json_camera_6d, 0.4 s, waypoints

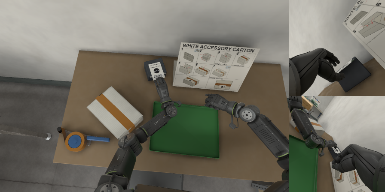R 326 46 911, -28 12 95, -77 -62 -15, 0, tips 12 34 104, 18 42 106, 3 41 105, -10 42 102, -23 75 92. L 100 -86 1063, -22 -56 80, 16 79 60, 30, tips 12 -18 105, 18 -61 106, 3 -61 105, -10 -61 102, -23 -63 92. Base. Camera 1066, 0 -32 -95
{"right": {"position": [0.326, 0.046, 0.911], "rotation": [-0.571, 0.778, -0.261, -0.773, -0.617, -0.149], "gripper": 0.000, "thumb": [0.012, 0.034, 0.104], "index": [0.018, 0.042, 0.106], "middle": [0.003, 0.041, 0.105], "ring": [-0.010, 0.042, 0.102], "little": [-0.023, 0.075, 0.092]}, "left": {"position": [0.100, -0.086, 1.063], "rotation": [0.963, -0.256, 0.086, 0.155, 0.787, 0.598], "gripper": 0.030, "thumb": [0.012, -0.018, 0.105], "index": [0.018, -0.061, 0.106], "middle": [0.003, -0.061, 0.105], "ring": [-0.010, -0.061, 0.102], "little": [-0.023, -0.063, 0.092]}, "base": [0.000, 0.000, 0.000]}

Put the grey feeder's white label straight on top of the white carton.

{"right": {"position": [0.326, 0.046, 0.911], "rotation": [-0.571, 0.778, -0.262, -0.772, -0.617, -0.150], "gripper": 0.000, "thumb": [0.013, 0.038, 0.103], "index": [0.018, 0.040, 0.104], "middle": [0.003, 0.041, 0.104], "ring": [-0.010, 0.042, 0.102], "little": [-0.023, 0.075, 0.091]}, "left": {"position": [0.089, -0.119, 1.085], "rotation": [0.963, -0.255, 0.086, 0.156, 0.788, 0.595], "gripper": 0.030, "thumb": [0.012, -0.018, 0.105], "index": [0.018, -0.061, 0.106], "middle": [0.003, -0.061, 0.105], "ring": [-0.010, -0.061, 0.102], "little": [-0.023, -0.063, 0.092]}, "base": [0.000, 0.000, 0.000]}
